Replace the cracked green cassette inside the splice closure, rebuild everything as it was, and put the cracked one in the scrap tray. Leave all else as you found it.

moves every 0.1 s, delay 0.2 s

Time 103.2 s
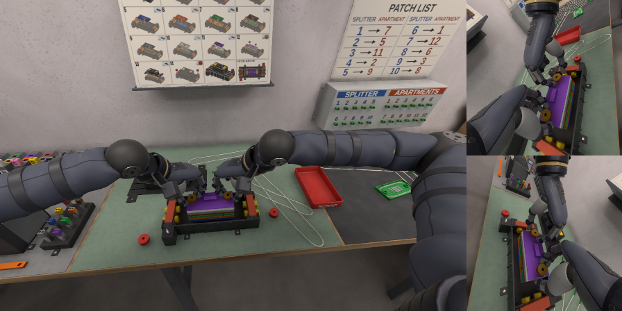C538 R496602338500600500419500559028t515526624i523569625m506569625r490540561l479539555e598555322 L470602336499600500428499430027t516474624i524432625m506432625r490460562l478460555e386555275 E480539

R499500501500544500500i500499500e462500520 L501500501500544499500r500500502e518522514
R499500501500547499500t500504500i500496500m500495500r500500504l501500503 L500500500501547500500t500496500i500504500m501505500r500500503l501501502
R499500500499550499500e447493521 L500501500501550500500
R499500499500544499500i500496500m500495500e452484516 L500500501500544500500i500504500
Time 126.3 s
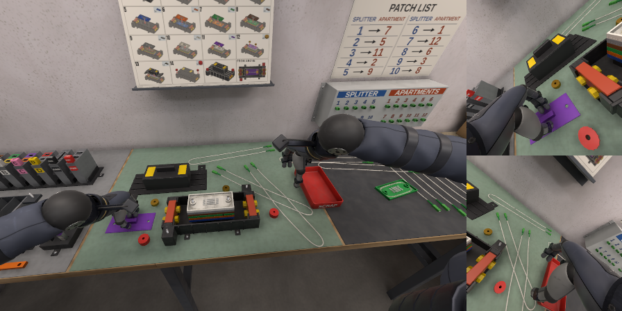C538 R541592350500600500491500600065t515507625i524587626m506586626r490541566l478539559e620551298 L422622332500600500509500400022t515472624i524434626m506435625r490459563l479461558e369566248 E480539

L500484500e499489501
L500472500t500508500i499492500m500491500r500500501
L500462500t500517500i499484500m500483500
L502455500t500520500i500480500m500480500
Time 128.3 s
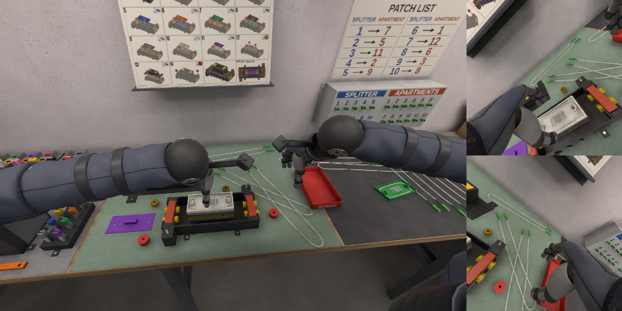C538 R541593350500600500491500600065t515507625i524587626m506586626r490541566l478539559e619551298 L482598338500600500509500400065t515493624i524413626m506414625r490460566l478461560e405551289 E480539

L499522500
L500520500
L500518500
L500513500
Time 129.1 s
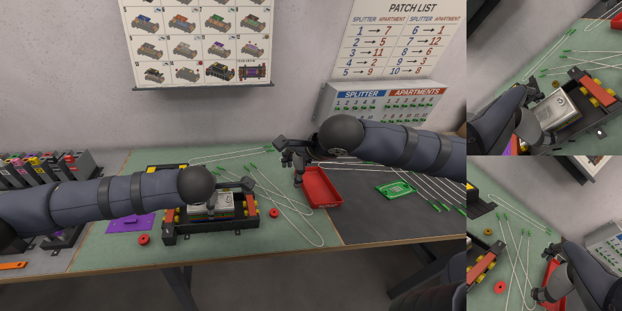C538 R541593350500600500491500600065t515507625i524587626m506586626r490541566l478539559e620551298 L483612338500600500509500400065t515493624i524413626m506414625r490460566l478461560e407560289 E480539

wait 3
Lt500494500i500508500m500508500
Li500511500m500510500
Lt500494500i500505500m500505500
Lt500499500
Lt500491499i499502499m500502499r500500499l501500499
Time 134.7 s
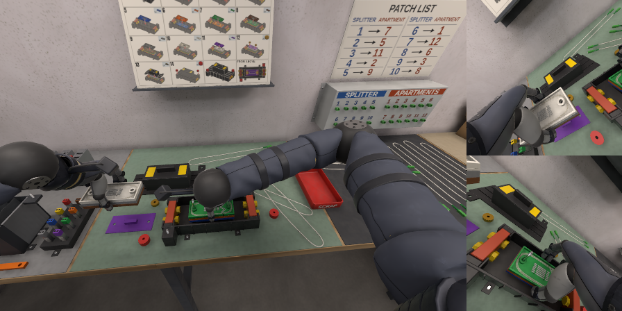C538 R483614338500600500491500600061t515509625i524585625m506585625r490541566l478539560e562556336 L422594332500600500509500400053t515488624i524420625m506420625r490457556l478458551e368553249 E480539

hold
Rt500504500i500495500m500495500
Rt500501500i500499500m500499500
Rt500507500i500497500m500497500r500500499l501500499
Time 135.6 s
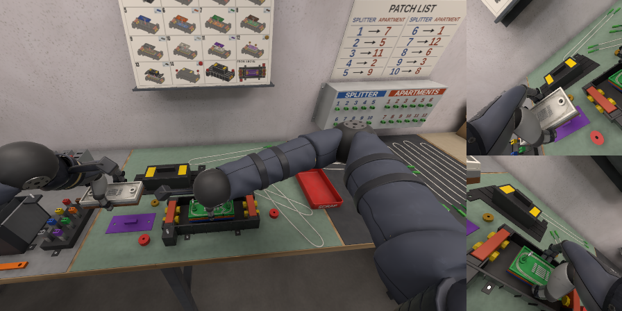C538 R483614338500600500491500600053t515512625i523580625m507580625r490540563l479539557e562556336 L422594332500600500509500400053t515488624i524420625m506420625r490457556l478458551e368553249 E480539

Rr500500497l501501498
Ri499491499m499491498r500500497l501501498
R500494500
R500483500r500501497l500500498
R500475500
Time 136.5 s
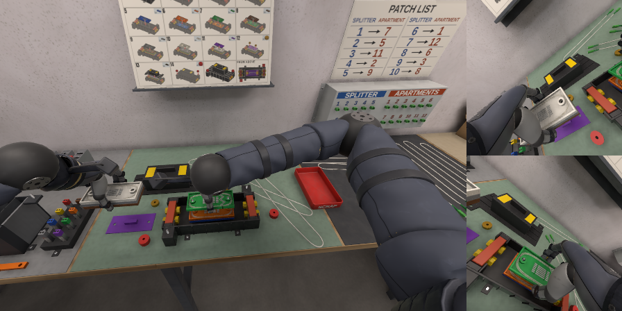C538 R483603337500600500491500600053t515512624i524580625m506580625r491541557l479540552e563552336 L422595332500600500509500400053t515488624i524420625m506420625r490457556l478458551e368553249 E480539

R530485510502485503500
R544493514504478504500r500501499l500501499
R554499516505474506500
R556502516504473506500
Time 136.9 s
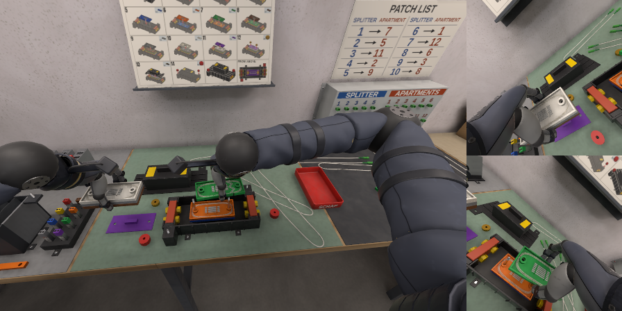C538 R495595342495600503470496595053t515512624i524580625m506580625r490542556l478542551e585548329 L422594332500600500509500400053t515488624i524420625m506420625r490457556l478458551e369553249 E480539

R552502516504474505500
R548501516504475505500
R543501514504478505500
R539501513504480505500
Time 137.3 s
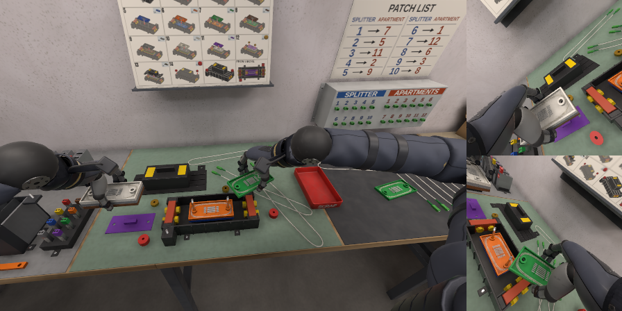C538 R517596349486599505436487576053t515512624i524580625m506580625r490543556l478542551e617553303 L422594332500600500509500400053t515488624i524420625m506420625r490457556l478458551e368553249 E480539

R537502513504481504500
R537502513504481504500
R537501512503481504500
R537501512503481504500
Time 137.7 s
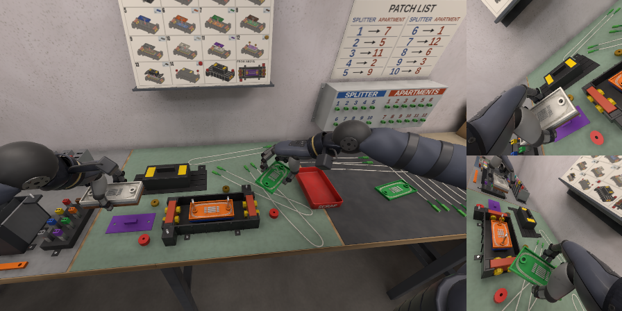C538 R532596354478597505421479557053t515512624i524580625m506580625r490543556l478542551e624554290 L422594332500600500509500400053t515488624i524420625m506420625r490457556l478458551e368553249 E480539

R539502513504479504500
R546502515504475505500
R551504517505473506500
R550510518505473506500t500519497
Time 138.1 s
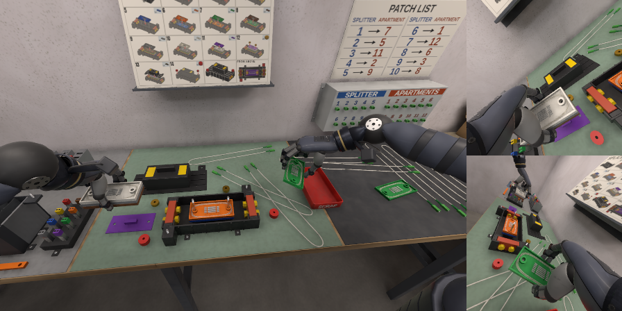C538 R549597359471596502409472530053t515512624i524580625m506580625r490543556l478542551e626554286 L422594332500600500509500400053t515488624i524420625m506420625r490457556l478458551e368553249 E480539

R542517515504476505500
R524522508502486503500e488503523
R509523502501494500500e494502512
R502513499e498500504
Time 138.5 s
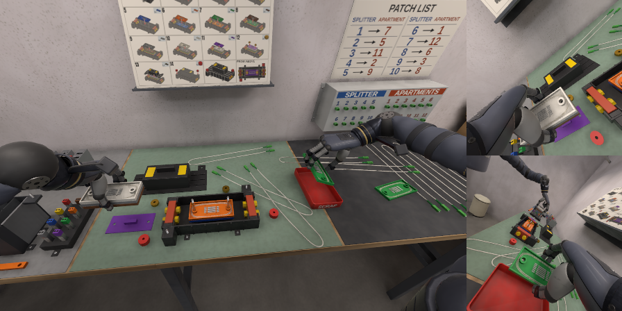C539 R569604366462592497408462493053t515512624i524580625m506580625r490543556l478542551e620556297 L422594332500600500509500400053t515488624i524420625m506420625r490457556l478458551e368553248 E480539

hold
hold
hold
hold
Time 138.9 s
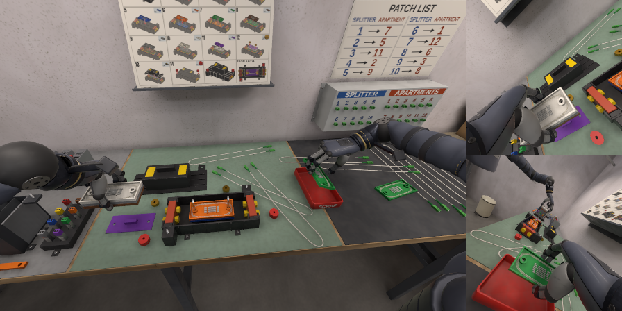C538 R570607366463593496408463491053t515512624i524580625m506580625r490543556l478542551e620556298 L422594332500600500509500400053t515488624i524420625m506420625r490457556l478458551e368553249 E480539

R499511498
R499523497
R499525498
R500521500t501514499i499493500m500493499
R500516500t500505500i500498500m500498500
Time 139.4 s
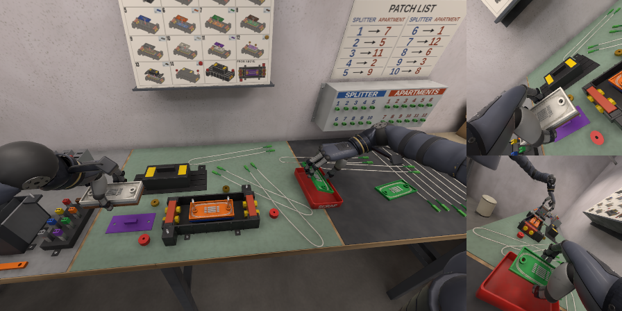C538 R570612365463593496408463491053t515512624i524580625m506580625r490543556l478542551e619556299 L422594332500600500509500400053t515488624i524420625m506420625r490457556l478458551e368553249 E480539

R500511499t500499500i500501500m500501500
R500505499t500498500i500502500m500502500
Rt500497500i500503500m500503500
Rt500496500i500503500m500503500
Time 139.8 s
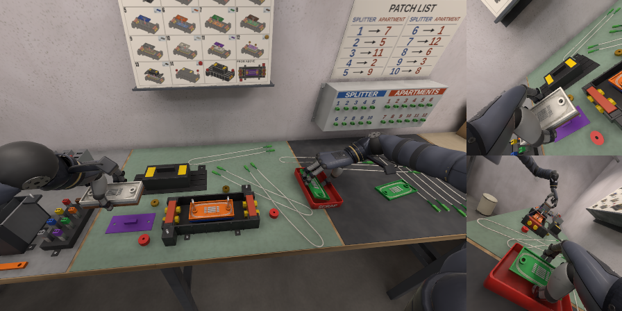C538 R570619365463593496408463491056t514510624i524581625m506581625r490543556l478542551e618558300 L422594332500600500509500400053t515488624i524420625m506420625r490457556l478458551e368553249 E480539

R500500500500499501500
Rt500496500i500502500
R500501500500500500500
Rt500496500
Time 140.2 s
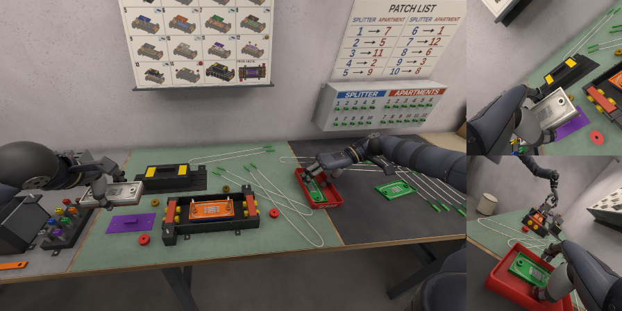C538 R570619365463593496408462491060t515509624i524584625m506584625r490543556l478542551e618558300 L422594332500600500509500400053t515488624i524420625m506420625r490457556l478458551e368553249 E480539

R500498500
R501487500
R503475500500501500500t500497500i500502500m500503500r500499502l500499501
R512469499499507499500t501500500r500499504l500499503
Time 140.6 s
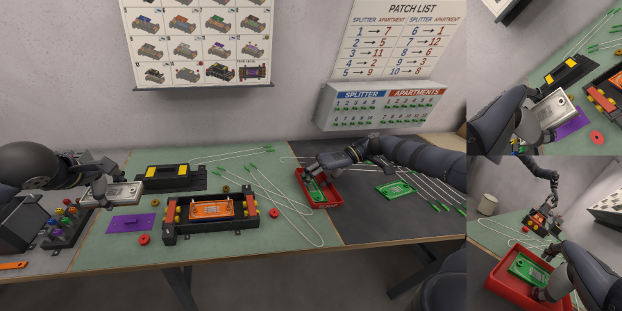C538 R570619365463593496408463491063t515507624i524585626m506584625r490543556l478542551e618558300 L422594332500600500509500400053t515488624i524420625m506420625r490457556l478458551e368553249 E480539

R524470499498514497500t500501500i500502500r500498508l501497504
R542481499496522494500l501498505
R554493498495528493500t500501500r500500504l500499502
R559498498495531492500r500500502l500500502
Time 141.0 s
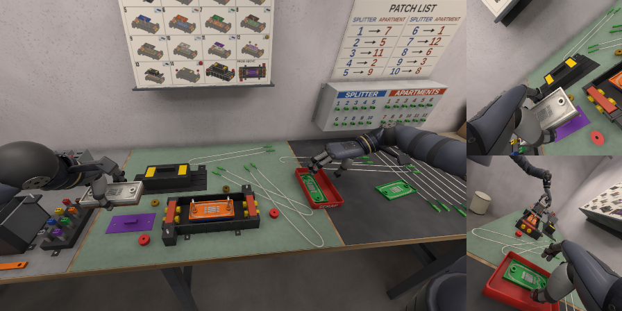C538 R576607365465594499406465501067t515505624i524587626m506587625r490541560l478541553e623555293 L422594332500600500509500400053t515488624i524420625m506420625r490457556l478458551e368553249 E480539

R559500499494532492500r500500502l500500502
R558500499494532492500e509499470
R558500499495532491500r500500502e508499474
R559499500495531491500l500500502e505498478
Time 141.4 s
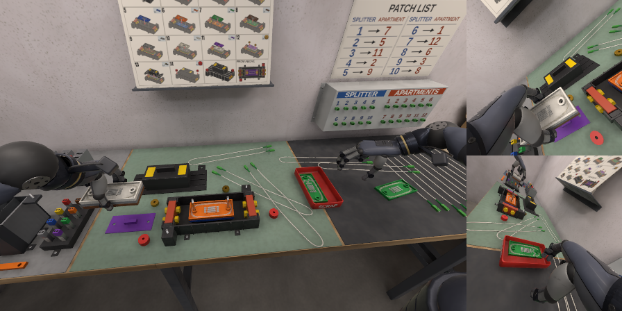C538 R601605365476597504414477546066t515506624i524587626m506587625r490540564l478539557e629553278 L422594332500600500509500400053t515488624i524420625m506420625r490457556l478458551e368553249 E480539

R558500500495531491500
R556504500495530491500
R551508500495528492500l501500501
R533515500497518495500
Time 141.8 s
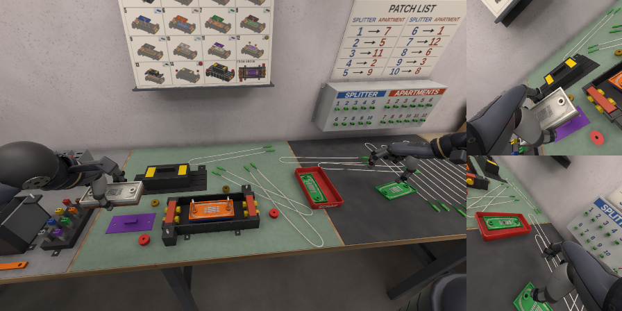C538 R627606365491600504444492582066t515506624i524587626m506587625r490540566l478539559e631552268 L422594332500600500509500400053t515488624i524420625m506420625r490457556l478458551e368553249 E480539

R514520500499508497500
R504514501
R500505500
hold
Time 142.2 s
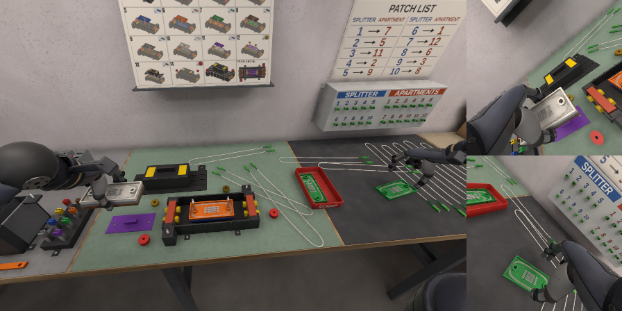C538 R643612364500600500470500595066t515506624i524587626m506587625r490540566l479539560e631551268 L422594332500600500509500400053t515488624i524420625m506420625r490457556l478458551e368553249 E480539

hold
R500500500
hold
hold
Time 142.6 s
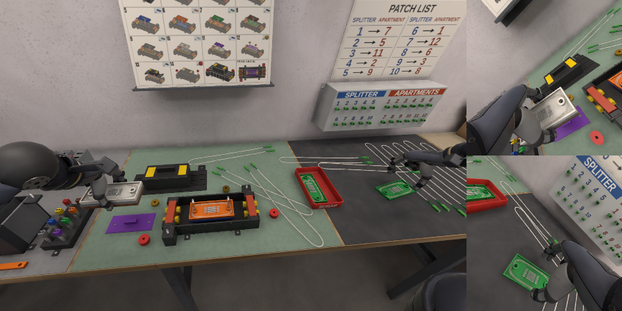C538 R643613364500600500469500595066t515506624i524587626m506587625r490540566l479539560e631551268 L422594332500600500509500400053t515488624i524420625m506420625r490457556l478458551e368553249 E480539

Lt502481497m499509498
R499501500
R500510499
R500519498
R500521499
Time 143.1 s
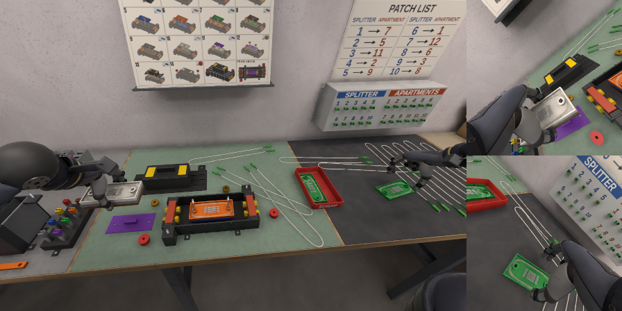C538 R643613365500600500469500595066t515506624i524587626m506587625r490540566l479539560e631551268 L422594332500600500509500400053t516488624i524420625m506420625r490457556l478458551e368553249 E480539

R500519499
R500514499
R500509500500501500500t500505500i500496500m500496500
R500504500t500512500i500489500m500489500
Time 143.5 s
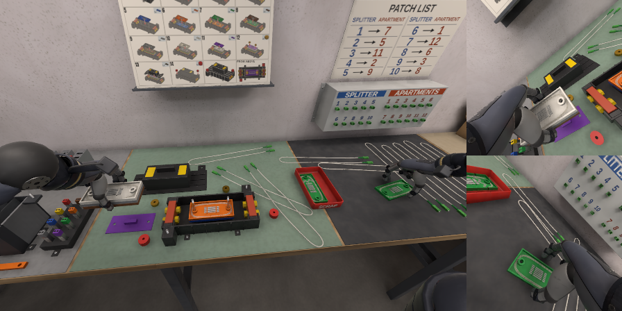C538 R643622364500600500469500595066t515506624i524587626m506587625r490540566l479539560e631552269 L422594332500600500509500400053t516488624i524420625m506420625r490457556l478458551e368553249 E480539

Rt500505500i500498500m500498500r500500499l500500499
Rt501511499i500496499m500495499r500500497l500500497
Rt501516498i499494499m500494498
Rt501516498i499492499m500492498r500500497
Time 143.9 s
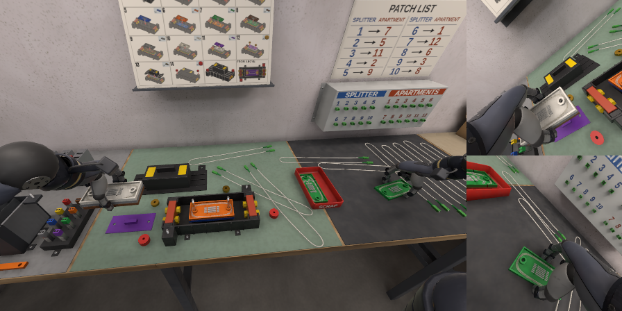C538 R643624364500600500470500595056t515511624i524582626m506582625r490540566l479539559e631552270 L422594332500600500509500400053t516488624i524420625m506420625r490457556l478458551e368553249 E480539

R500500500t501517498i499490500m500490499r500500497l501501498
Ri499489499l501501498 Lt500482497
Rr500500497l501501498
Ri500490499r500500497l500500498
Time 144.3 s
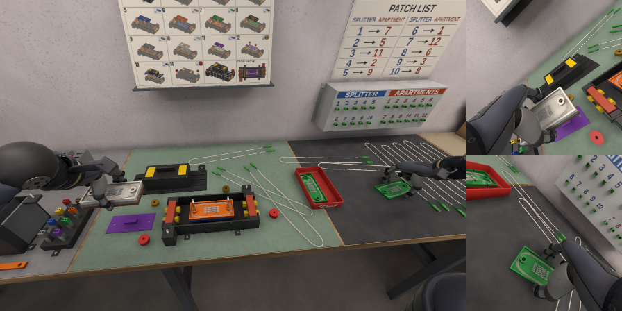C538 R643624364500600500470500595053t515513624i523582625m506582625r490540562l479540556e631552270 L422594332500600500509500400053t516488624i524420625m506420625r490457556l478458551e368553249 E480539

hold
Ri500491499r500501497l500500498
hold
hold
R500485499i499491499r499501498l500501498
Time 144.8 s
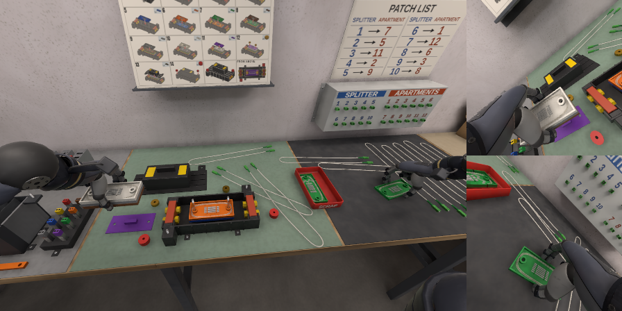C538 R643624364500600500470500595053t515513624i524581625m506581625r490541558l479540553e631552270 L422594332500600500509500400053t515488624i524420625m506420625r490457556l478458551e368553249 E480539

R500470500
R500460499
R499455499t501518497r500502499
R495455499
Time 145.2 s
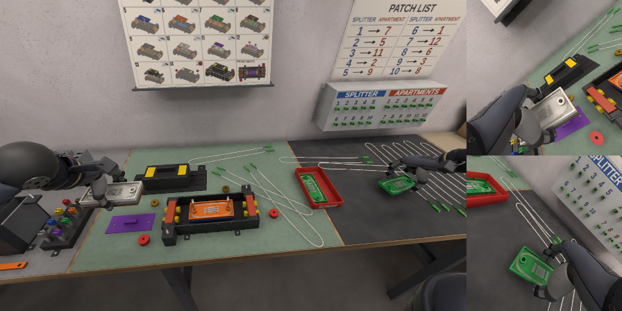C538 R643615364500600500470500595053t515513624i524581625m507581625r490542556l478541551e631551268 L422594332500600500509500400053t515488624i524420625m506420625r490457556l478458551e368553249 E480539

R486460498
R467473495500501501500
R449486491500502500500e502496482
R439494489500502500500e501496482
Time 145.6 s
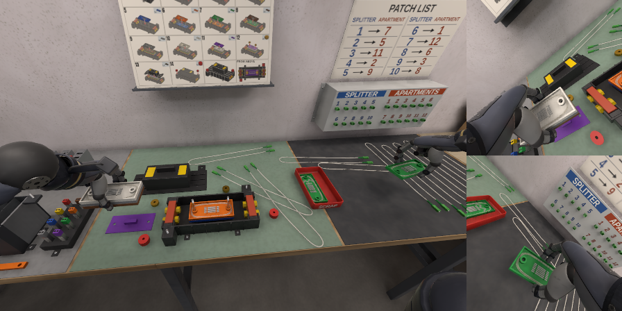C538 R638597363500600500470500595053t515513624i524581625m507581625r490543556l478541551e631549265 L422594332500600500509500400053t515488624i524420625m506420625r490457556l478458551e368553249 E480539

R436498489500503501500
R435501489
R434499490500502501500
R435500489500503500500
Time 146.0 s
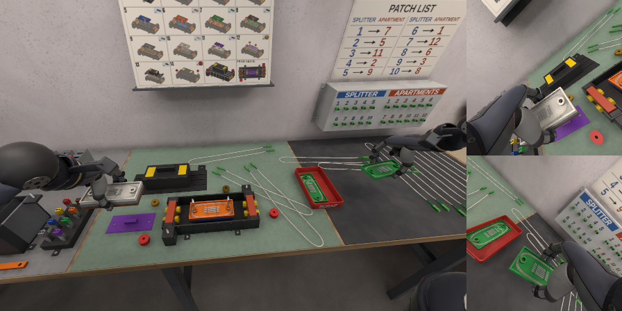C538 R612595359500600500474500597053t515513624i524581625m507581625r490543556l478541551e632546258 L422594332500600500509500400053t515488624i524420625m506420625r490457556l478458551e368553249 E480539

R435500489500503500500
R435499489499502501500e499507523
R436499489499502501500e498512530
R436499490500503501500
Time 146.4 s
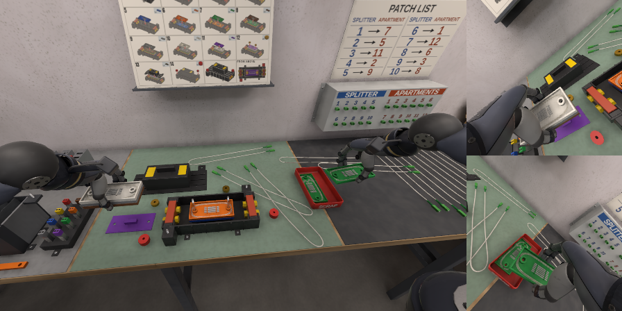C538 R583595354501600500477500597053t515513624i524581625m507581625r490543556l478541551e631544261 L422594332500600500509500400053t515488624i524420625m506420625r490457556l478458551e368553249 E480539

R436500489500503501500
R436500489500502501500
R435500489500502501500
R435500489499503500500
